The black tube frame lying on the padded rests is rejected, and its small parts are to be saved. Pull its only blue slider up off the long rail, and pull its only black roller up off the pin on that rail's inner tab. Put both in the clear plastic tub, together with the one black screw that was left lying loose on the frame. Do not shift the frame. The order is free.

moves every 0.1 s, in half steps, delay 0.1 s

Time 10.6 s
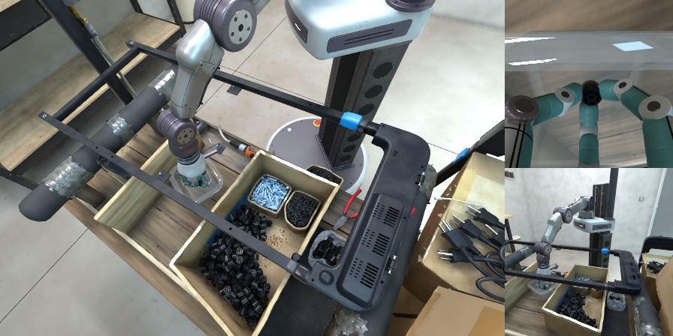C560 R446654329491599491506492401009t500489622i513507623m494504621e483560365

Rt501526482m524491483
Rt501526482m524491483
Rt501526482m524491483
Rt501526482m524491483
Rt500498498i493496495m496503499
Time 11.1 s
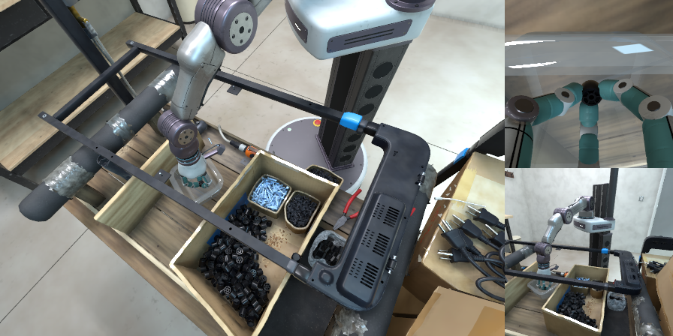C560 R446655329491599491506492401009t500489622i513507623m493504621e483561365

Rt500489498i508505500m493504499
Rt500491497i508504499m493504499
Rt500490497i509505500m493504499
Rt500496501i503502501m492505501
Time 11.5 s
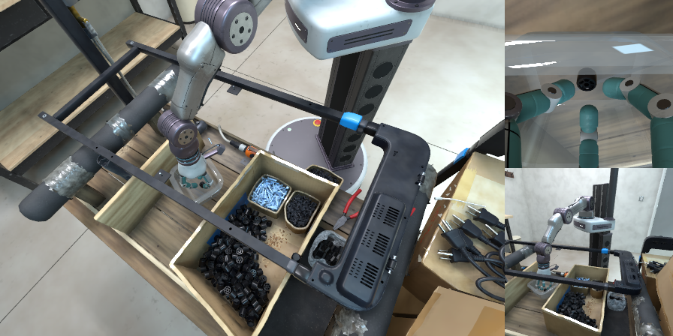C560 R446655329491599491506492401021t500481620i517510622m488507620e483561365

Rt500500503i499500501m495503502
Rt500503504m497502503
Ri498499500m500500502
hold
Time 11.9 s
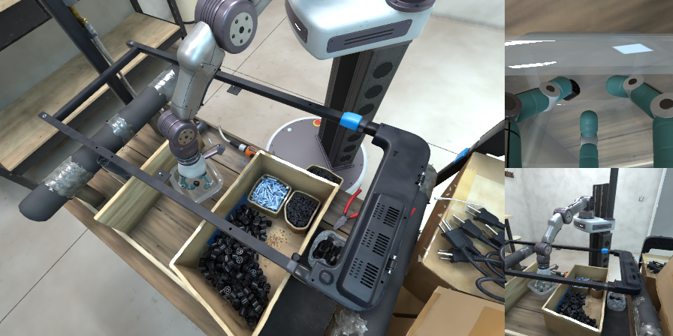C560 R446655329491599491506492401030t500478623i519511623m481511622e483561365

hold
hold
R503480505m499500500
R503460507
R503446507
